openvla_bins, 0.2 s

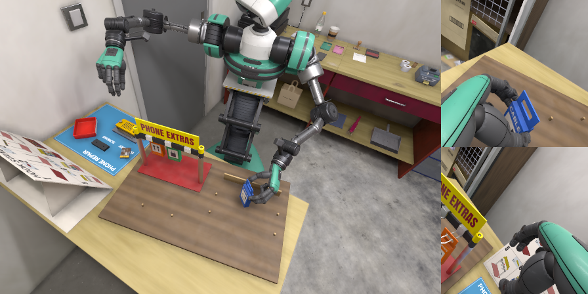R -357 -204 784, -8 87 48, 6 49 -87, 55, tips 15 12 124, 24 82 125, 7 82 125, -10 40 66, -21 39 60. L 109 162 815, -87 44 23, -24 -78 57, 47, tips 15 -12 124, 24 -74 125, 6 -74 125, -9 -40 59, -21 -39 54. Base. Camera 808, 8 -65 -75

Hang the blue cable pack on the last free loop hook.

128 128 128 128 128 128 147 128 128 128 128 128 128 128 128 128 128 128 128 128 128 128 128 118 119 128 126 126 86 128 128 128 128 128 128 128 128 128 128 128 127 128 127 127 128 128 128
